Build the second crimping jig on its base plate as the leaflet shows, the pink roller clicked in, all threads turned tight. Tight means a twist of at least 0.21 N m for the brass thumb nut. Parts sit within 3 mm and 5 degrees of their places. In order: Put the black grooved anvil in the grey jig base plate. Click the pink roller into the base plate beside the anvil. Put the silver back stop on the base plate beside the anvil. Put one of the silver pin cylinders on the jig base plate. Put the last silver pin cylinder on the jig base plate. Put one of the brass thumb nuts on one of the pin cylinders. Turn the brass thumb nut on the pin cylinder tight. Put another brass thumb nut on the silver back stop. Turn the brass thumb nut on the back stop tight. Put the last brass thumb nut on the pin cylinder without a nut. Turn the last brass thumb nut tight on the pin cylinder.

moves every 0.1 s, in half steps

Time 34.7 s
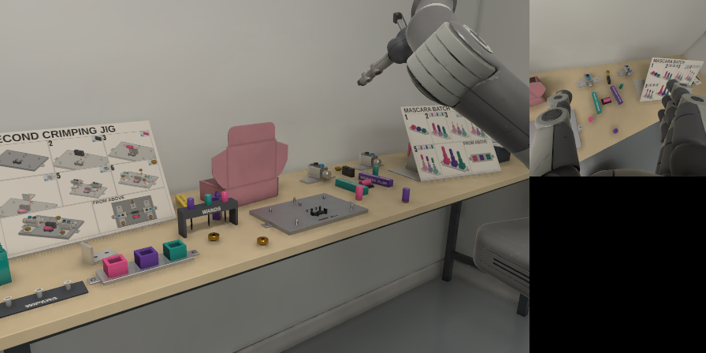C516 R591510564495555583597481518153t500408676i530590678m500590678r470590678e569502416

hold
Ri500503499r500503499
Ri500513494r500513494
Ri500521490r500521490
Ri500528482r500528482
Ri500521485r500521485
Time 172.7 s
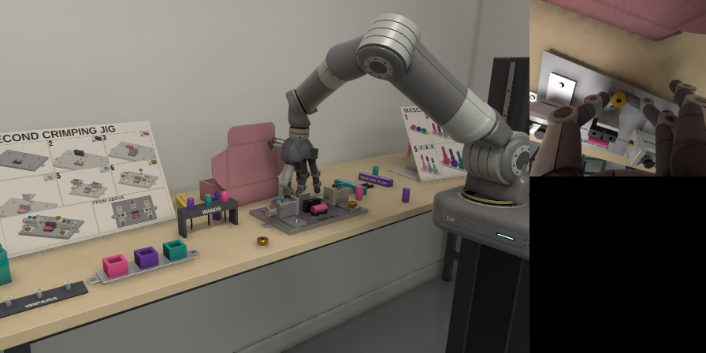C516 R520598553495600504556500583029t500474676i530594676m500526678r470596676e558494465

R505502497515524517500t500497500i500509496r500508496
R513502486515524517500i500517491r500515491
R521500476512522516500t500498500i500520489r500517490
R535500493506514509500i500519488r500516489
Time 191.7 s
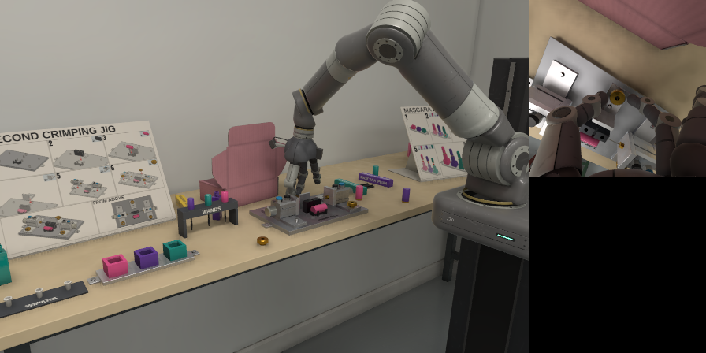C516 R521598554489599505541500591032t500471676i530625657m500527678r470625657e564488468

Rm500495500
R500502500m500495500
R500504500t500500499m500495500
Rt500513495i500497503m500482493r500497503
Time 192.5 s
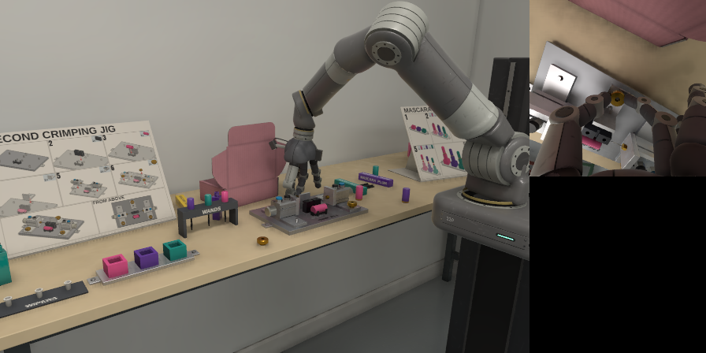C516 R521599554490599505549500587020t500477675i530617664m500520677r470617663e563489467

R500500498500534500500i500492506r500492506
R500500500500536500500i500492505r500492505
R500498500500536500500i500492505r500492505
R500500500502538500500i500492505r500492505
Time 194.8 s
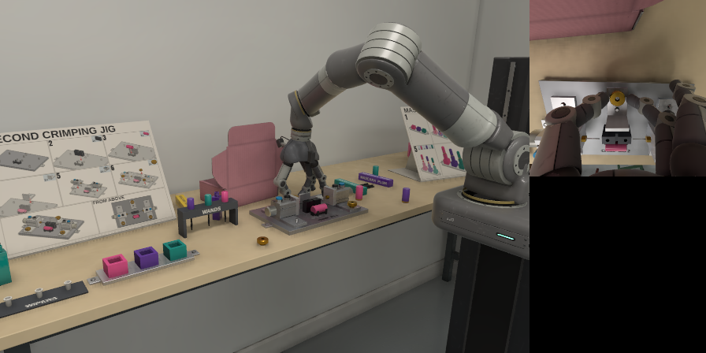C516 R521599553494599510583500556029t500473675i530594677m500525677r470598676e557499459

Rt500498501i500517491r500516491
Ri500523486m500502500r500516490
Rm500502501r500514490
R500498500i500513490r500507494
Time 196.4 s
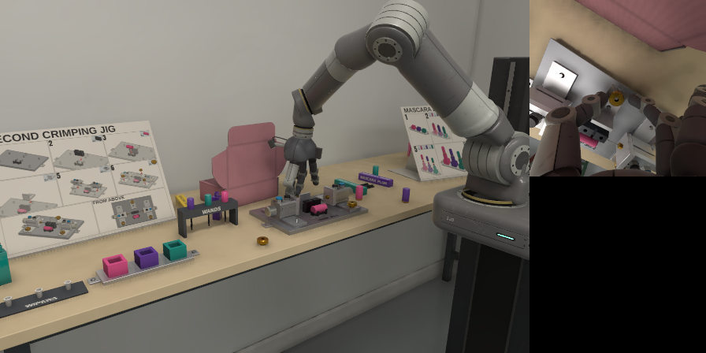C516 R520598554489599505540500591034t500471676i530623658m500528678r470620661e563487469

R503502495t500504501m500494500
R501502496t500505500
R500504498t500506500m500494500
Rt500506500m500494500
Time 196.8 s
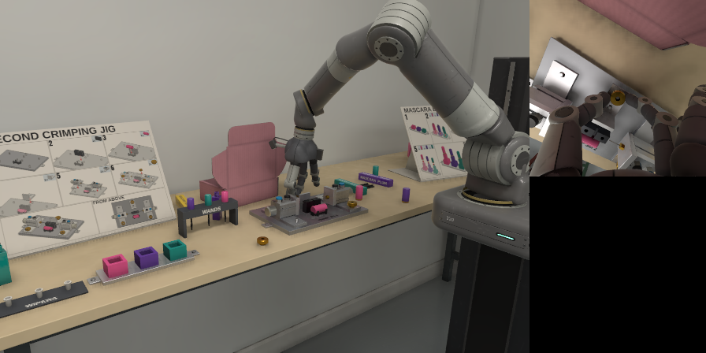C516 R521598553489599505541500591025t500475676i530623658m500523679r470620661e564487468

R500502500t500501499m500498499
R500502500498502500500t500513495i500499500m500479491r500503497
R500502500498504500500t500525488i500496503m500461479r500499500
R500502500500516500500t500534482i500492506m500449468r500496503
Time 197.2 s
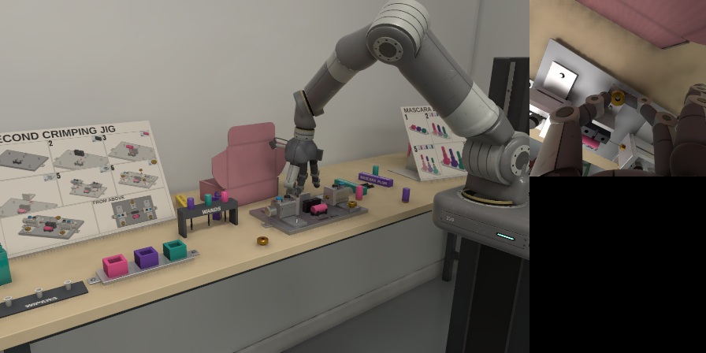C516 R521599553488599505544501590021t500477675i530618663m500521677r470617664e564487468

R500500498500528500500i500493506m500451470r500494504
R500500498500534500500t500533483i500495504r500495503
R500500500500536500500t500532484i500497502r500497502e482530471
R502500500500538500500m500450470
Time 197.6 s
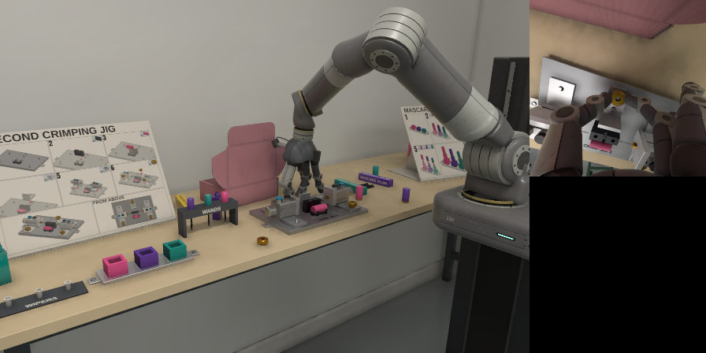C516 R521598553490599508565501576020t500478675i530610669m500521677r470605672e561492463

R502500500500538500500
R502500500500538500500i500497502r500503498
R500502500500536498500
R497502503500522498500
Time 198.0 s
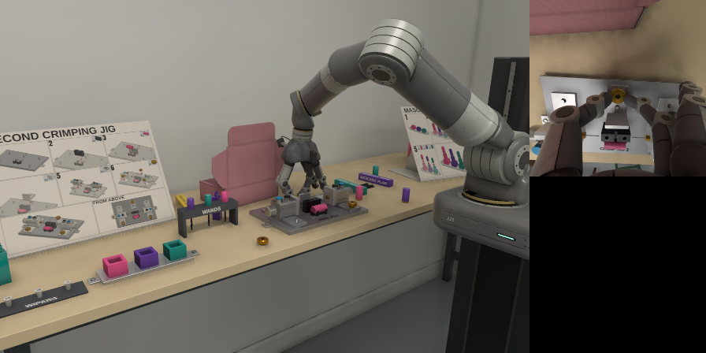C516 R521598552492599509581501558019t500478675i530608671m500520677r470605672e558497459

R497502505502508500500
hold
hold
Rt500517493m500473488r500501499
R497500505t500499500m500499500r500501500
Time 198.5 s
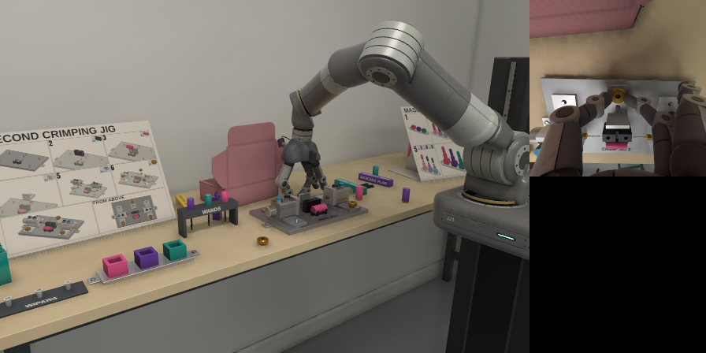C516 R521598552493599510583501556019t500478675i530606671m500520678r470604673e558498458

Rt500498500m500501500
R497500505t500498500m500502500r500502499
Rt500497500m500503500
Rt500492500i500505496m500508500r500506496
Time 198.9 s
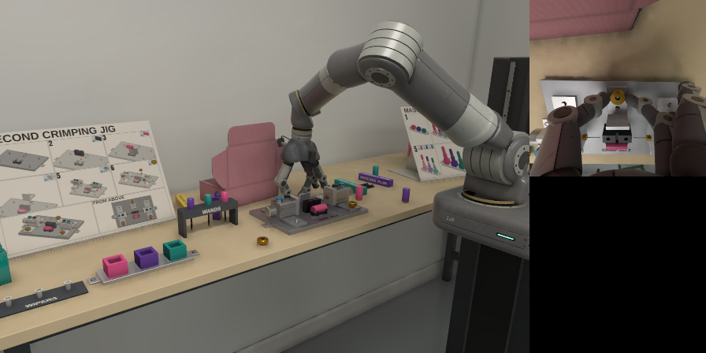C516 R521598553493599510583500555026t500475675i530606671m500523678r470606672e558498458

Rt500483501i500510493m500517500r500511492
Ri500510492m500514500r500513490
Rt500490501i500512491m500509500r500513490
Ri500506495r500510492
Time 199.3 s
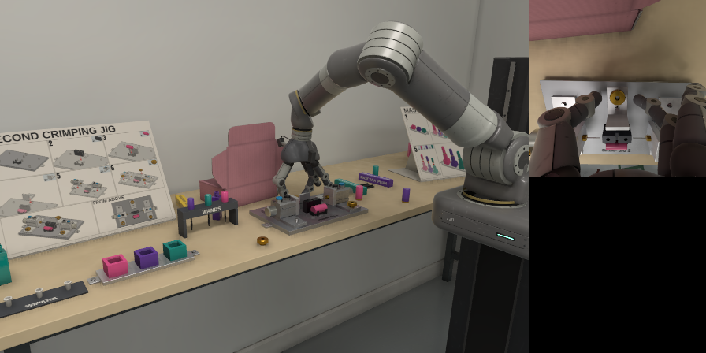C516 R521598553493599510583500555055t500460676i530616664m500538678r470620661e558498458

R500498500i500510491
R503470489500490500500i500505495r500503497
R508436475500480502500i500504496
R515434463500470502500
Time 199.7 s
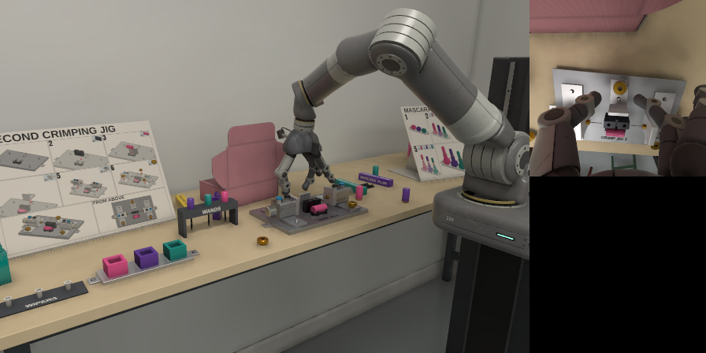C516 R521591551491599510579501561056t500459676i530623658m500538678r470622659e563493456

R516452457500466500500r500504497
R514468455500464500500
R515476455500462500500r500504497
R514478455500464498500r500501499
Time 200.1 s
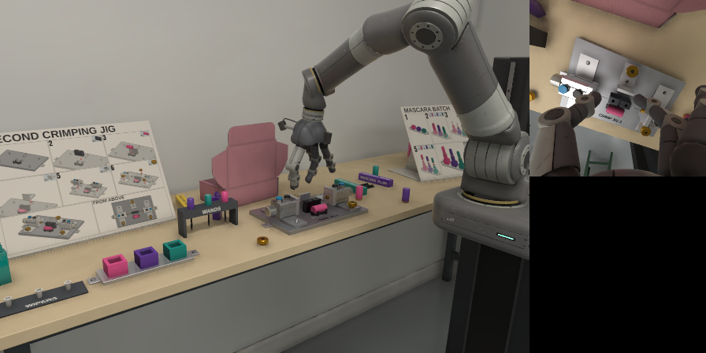C516 R525582539488599507556501583056t500459676i530624657m500538678r470626656e576482453

R511480454500464498500
R508482451500464498500
R511484452499464496500r500502498
R507484453499464496500
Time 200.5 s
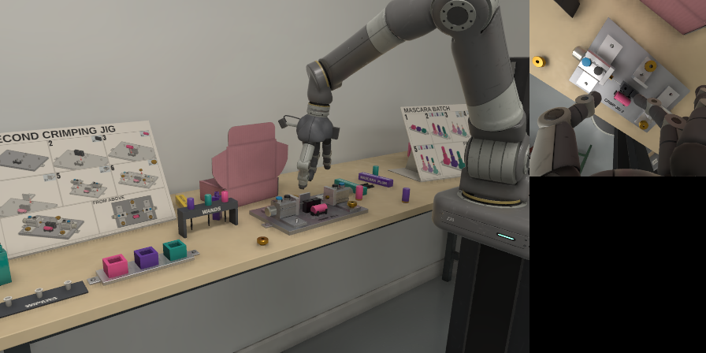C516 R527579530488599505534500594056t500459676i530624657m500538678r470622659e588475451

R502486452497464497500
R502486452497464497500e535482501
R500488452499462496500
R498492451499464496500
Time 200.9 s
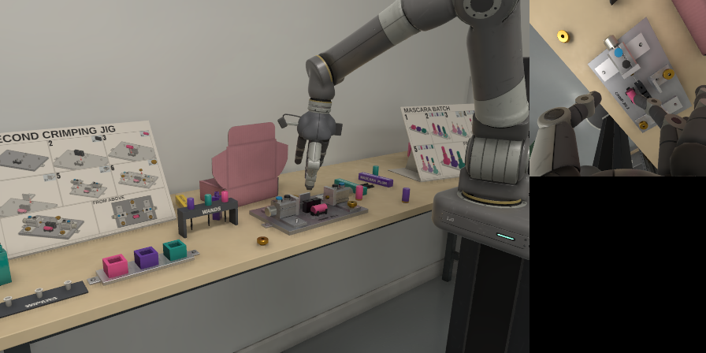C516 R528576518490599500502500600056t500459676i530624657m500538678r470623659e597470451

R497494453499464496500
R495496456500464498500
R495498456500464500500
R496500458498464500500
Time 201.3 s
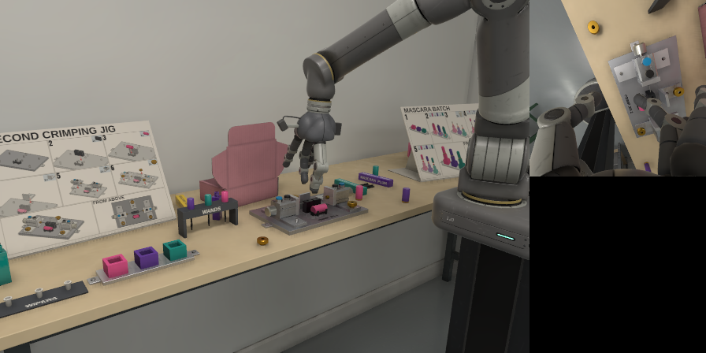C516 R527575508491600498474500597056t500459676i530624657m500538678r470623659e603467453

R492502461499464502500
R488504462499464502500
R488506462499464502500
R487506466499464502500
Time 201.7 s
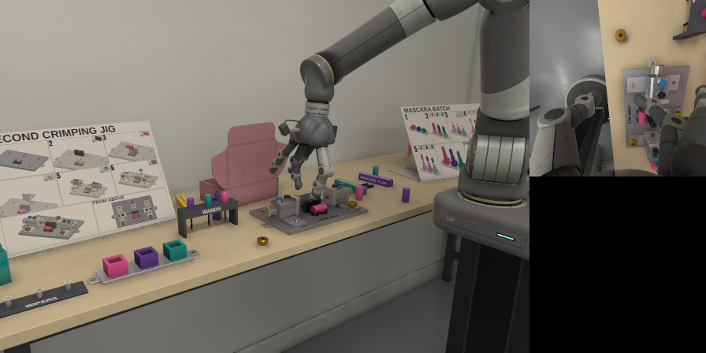C516 R525576500490599495451500587056t500459676i530624657m500538678r470623659e607464457

R486508468499464502500
R484510469497464503500
R480512468497464503500
R476512471498464500500
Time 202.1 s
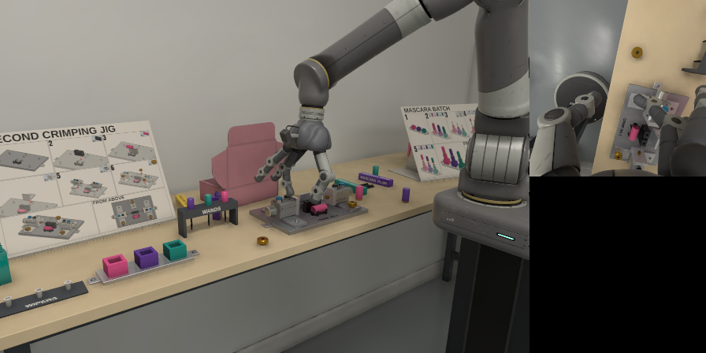C516 R520578492491599490426500567056t500459676i530624657m500538678r470623659e606463461

R473514474500464500500
R467516477502464500500
R462516479502464500500
R454518481504464499500
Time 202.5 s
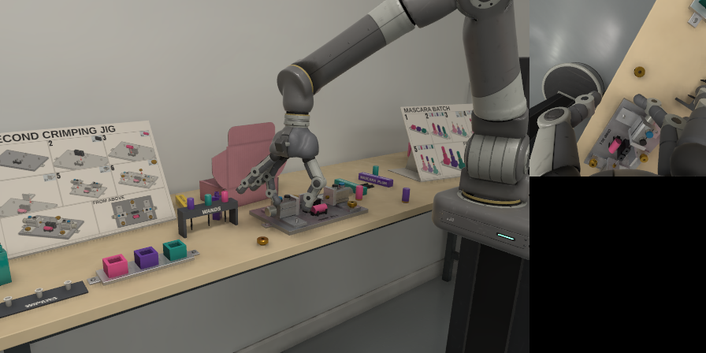C516 R513582487495599490410500544056t500459676i530624657m500538678r470623659e598467459

R449522484508466498500
R446526489510466498500
R442532492512468497500
R450538496510476498500e448544474
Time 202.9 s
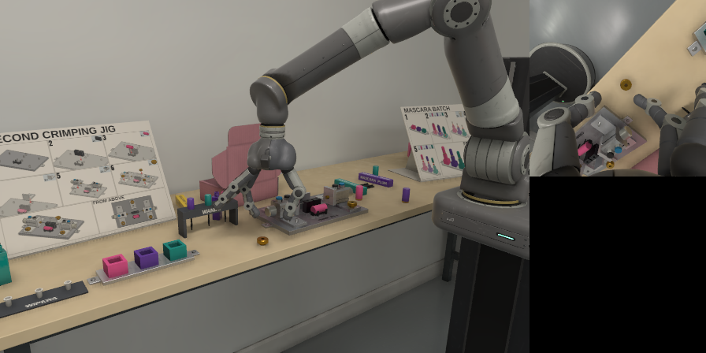C516 R500588485500600497402501520056t500459676i530624657m500538678r470623659e585475455

R464542497508484500500
R481530499504492501500
hold
R500500502500500502500
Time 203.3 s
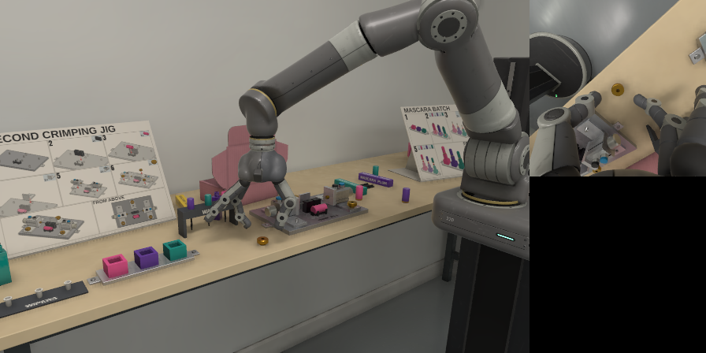C516 R497593485500600500401500514056t500459676i530624657m500538678r470623659e578481452

hold
hold
hold
R500516502t500505500m500495500r500502498
R500532502
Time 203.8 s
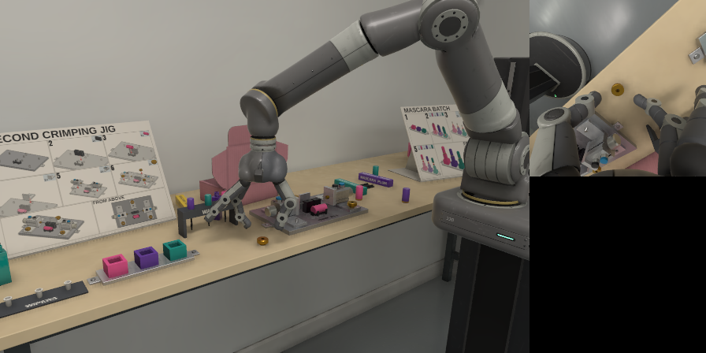C516 R497594485500600500401500514056t500459676i530624657m500538678r470623659e578481452

R500538502t500505500m500495500
R500536500t500506500m500495500
R500526500t500506500m500495500
R500516500t500506500m500495500
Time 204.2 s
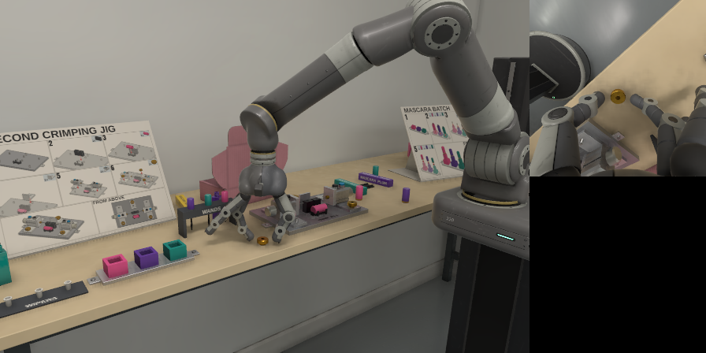C516 R497602485500600500401500514042t500466676i530624657m500531678r470622659e575484451

R500508500t500506500m500495500
R500504500t500506500m500495500
R500502500t500506500m500495500
R500502500t500506500m500495500
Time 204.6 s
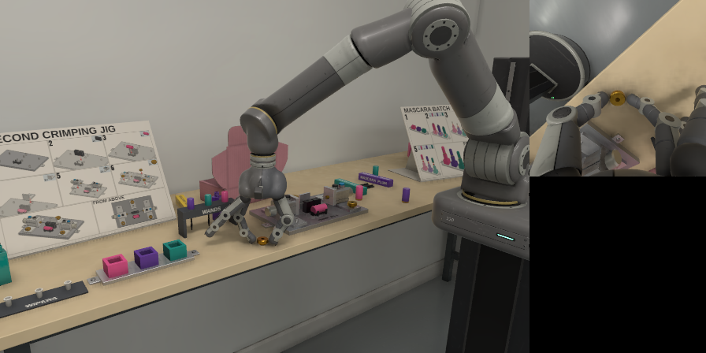C516 R497603485500600500401500514030t500473676i530624657m500526678r470622659e575484451

R500502500t500506500m500495500
Rt500506500m500495500
Rt500503499m500497499r500502498
Rt500505498i500496504m500492497r500499500
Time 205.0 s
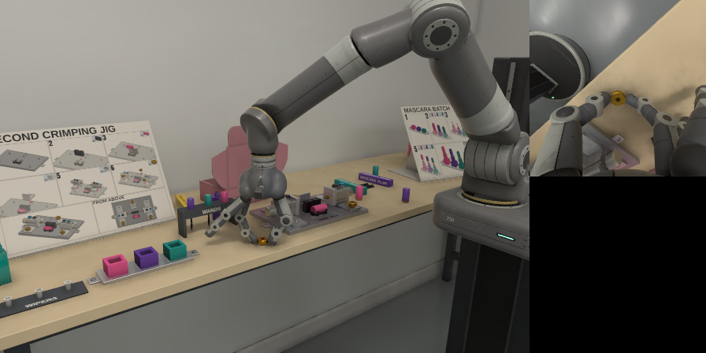C516 R497603485500600500401500514025t500476677i530624657m500523679r470622659e575484451

R500500500t500508497i500493506m500487495r500495504
R503480503500496500500t500509496m500487495r500493506
R508460508500492500500t500510497i500492506m500486496r500494505
R522458521500484502500t500509497i500492506r500495503
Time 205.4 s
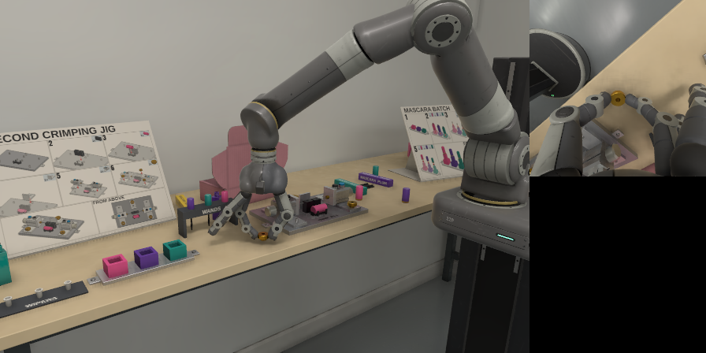C516 R497601486500600500401500512023t500477676i530618662m500522678r470614666e577482452

R534464535502474501500i500492506r500495503
R543456541504468499500i500492505m500486495r500497502
R548448542504466499500i500492505e549456529
R548452542502466500500i500492505r500503498
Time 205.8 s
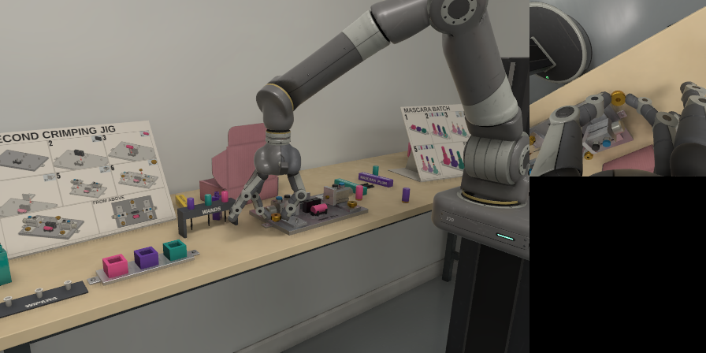C516 R505591493499600502400499492022t500477676i530609669m500522678r470605672e587472459

R546464542500466498500i500492505
R540482546500466498500i500492504
R534500543500466498500
R529516540499466496500
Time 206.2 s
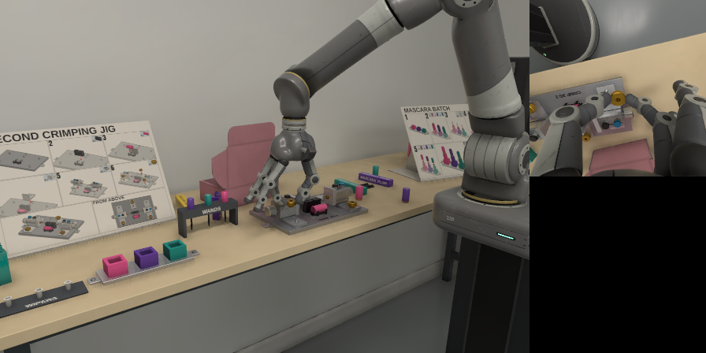C516 R515585503498600501406499466022t500477676i530599675m500522678r470605673e594466468

R524528537500470498500i500497501
R515540527500480498500
R507544513500488498500
R501530504
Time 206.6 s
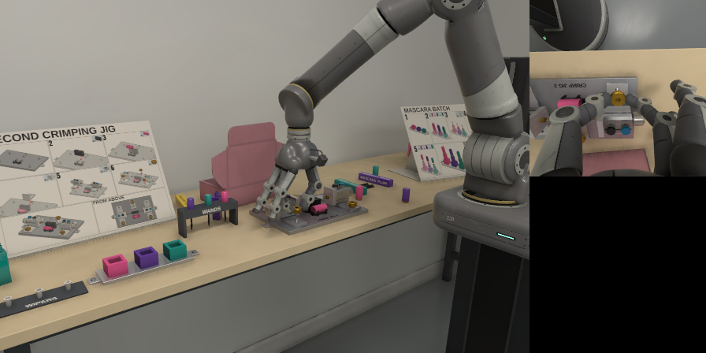C516 R519593509500600500415500447022t500477676i530595676m500522678r470604673e590467471

hold
R502498500500500502500
hold
R500500500
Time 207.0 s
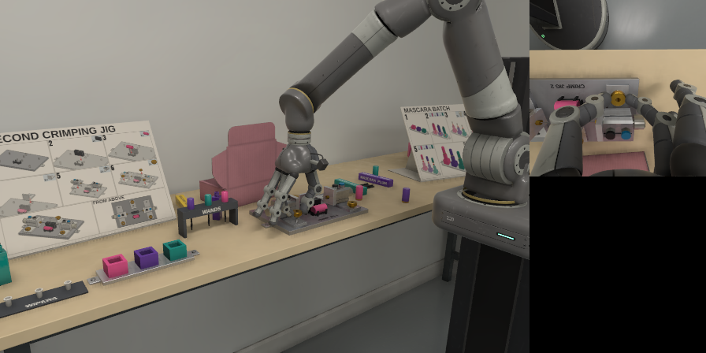C516 R519595510500600500415500447022t500477676i530595676m500522678r470604673e590467471

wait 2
R500502500
R502504500500502500500
R502506501
R502506501
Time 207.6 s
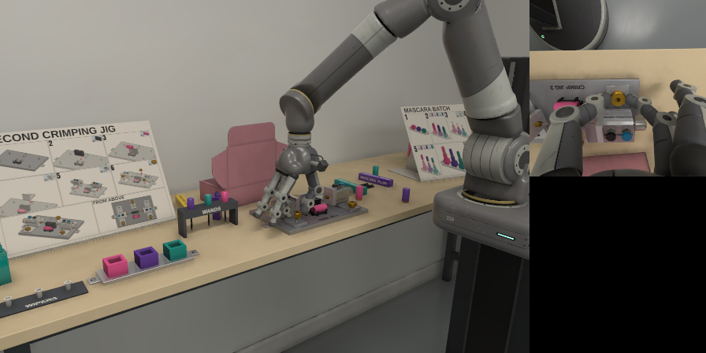C516 R519595510500600500415500448022t500477676i530595676m500522678r470604673e589467471

R500508500
R500508498
R500506498
R500506500
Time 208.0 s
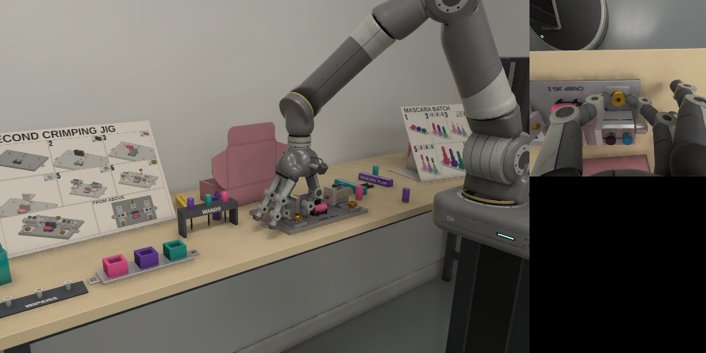C516 R519597510500600500415500448022t500477676i530595676m500522678r470604673e588468471

R500506500
hold
R502502500500500498500
hold
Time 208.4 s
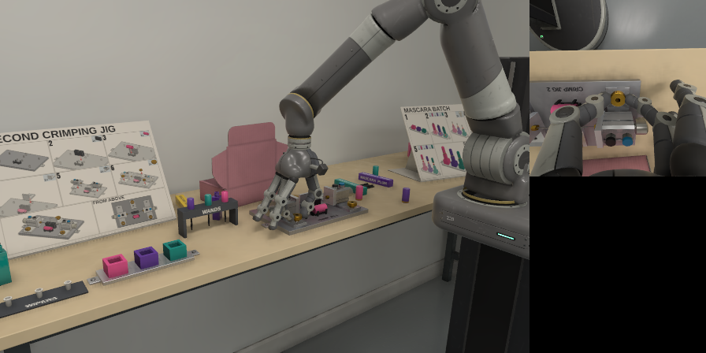C516 R519598510500600500415500448022t500477676i530595676m500522678r470604673e588468471

hold
Rt500504499m500493498r500502499
R500500500t500499500m500499500r500501500
R500502500t500498500m500501500
Rt500497500m500503500
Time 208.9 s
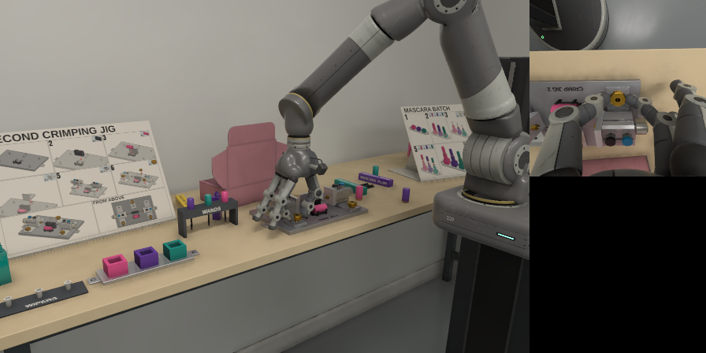C516 R519597510500600500415500448024t500475676i530595676m500523678r470605672e587468471

R500504500t500497500m500504500
R499504502t500496500i500502499r500502499
R493504514i500508496r500506496
R485502524500498500500i500518490r500508495
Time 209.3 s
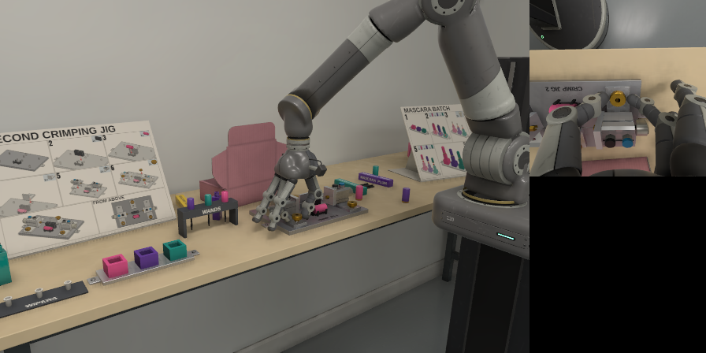C516 R519599511500600500415500448032t500472676i530597675m500527678r470606672e586469471

R468502512i500520488r500514489
R460500489i500519488r500512491e476518487
R492500452i500513490r500508494e508502475
R534498430r500506495e546478476
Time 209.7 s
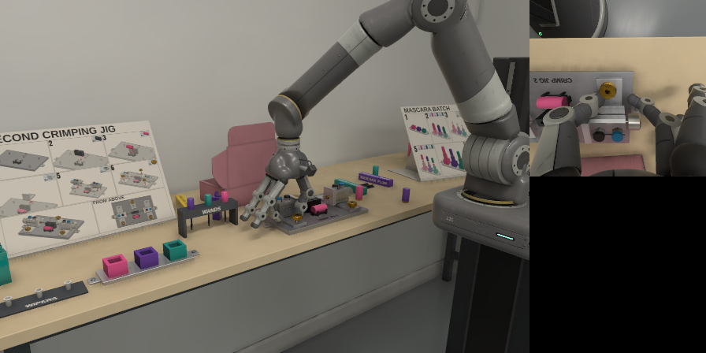C516 R514599510501600501415501447041t500463677i530619662m500527678r470617664e583472469

R564498459t500508498r500505495e557468498
R565500519t500511498i500502498r500505496e545472522
R524502570t500504499i500502499e499496527
R470500578t500501500r500507494e455520519
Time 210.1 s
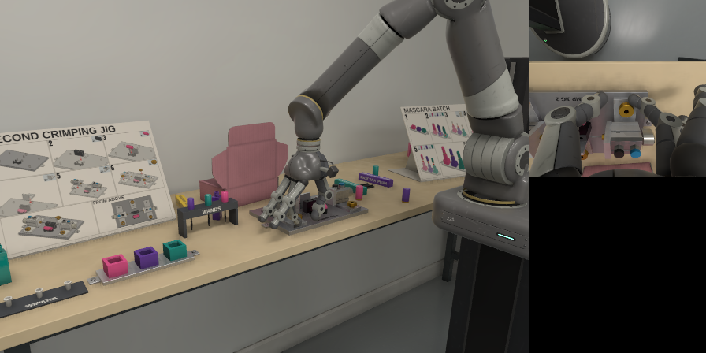C516 R526599508501600498416500446036t500471676i530623658m500530678r470619662e590467472

R424498550e442532500
R403498524e452532481
R501506518498500500500t500499500m500506501e509494502 B500500500
Rm500511503e530480513
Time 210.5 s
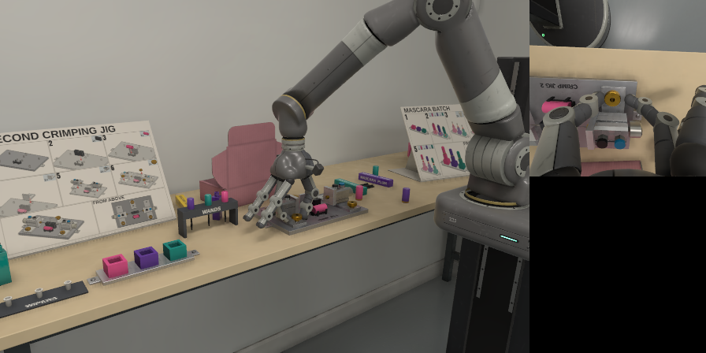C516 R519600510504600495418501442034t500467677i530624657m500525677r470624658e584470472

R530500495m500503501
hold
R500506494m500492499
R496504507502502500500m500494499
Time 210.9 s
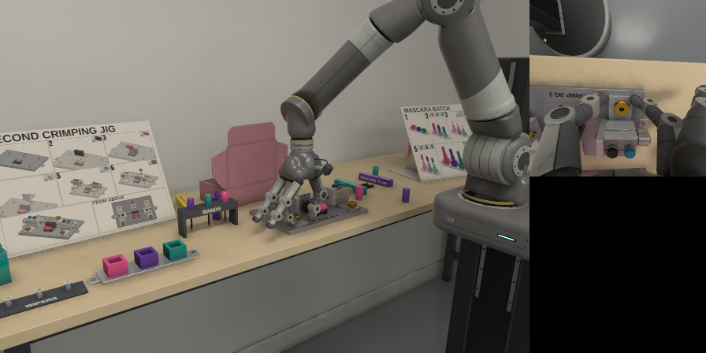C516 R523599509503600494418499443039t500469676i530624657m500531678r470624657e587469473

R492500502506504500500m500494500
R484498502509508502500m500493499
R481498507509508504500m500494499
R486498503507506502500
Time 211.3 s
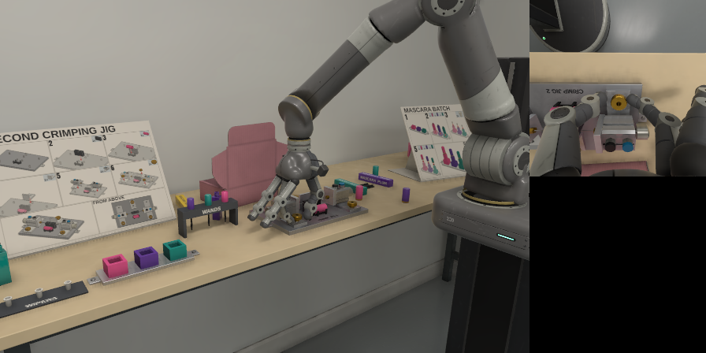C516 R520599509502600498416501446034t500469676i530624657m500526678r470624657e586469470

R494500500504502501500m500501500
Rm500503501
hold
Ri500500499
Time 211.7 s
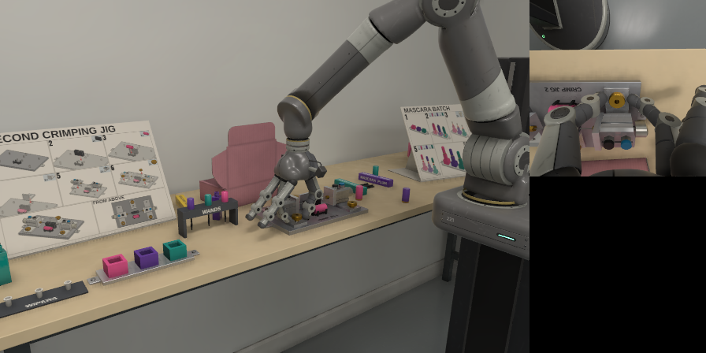C516 R519599510501600501415501447034t500469676i530624657m500527678r470624657e586470469

Rm500501500
Ri500501499
R498498507
R493496520499500502500
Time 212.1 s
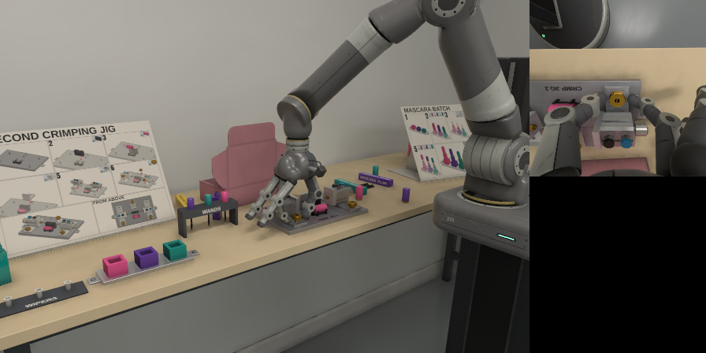C516 R519599511501600501415501447035t500469676i530625656m500527678r470624657e586470470

R481496523
R465496507
R471500474
R512500439
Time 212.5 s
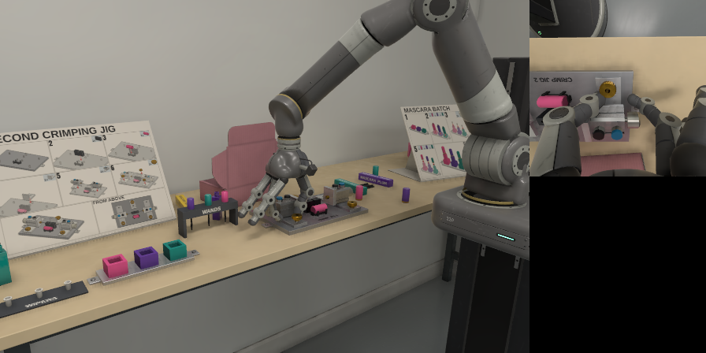C516 R514598511500600501415501447040t500464677i530625657m500527678r470624657e583472470

R550500438
R568500477t500510498
R549500539t500508499
R499500579t500503500
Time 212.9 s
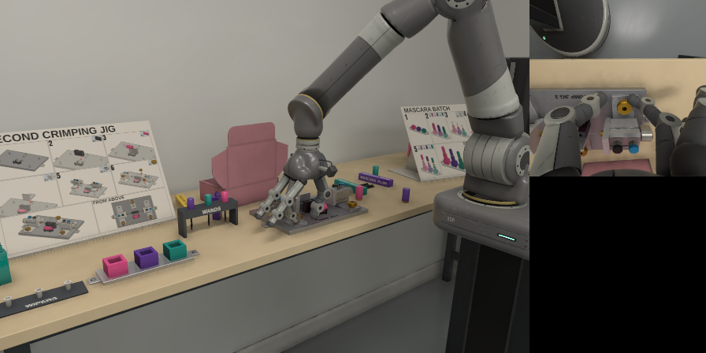C516 R524598509499600500415499447040t500470676i530625657m500533679r470624657e592466471

R454500561t500501500
R432502515500502498500t500499500m500489498e443534487
R451500461
R503500423m500498500
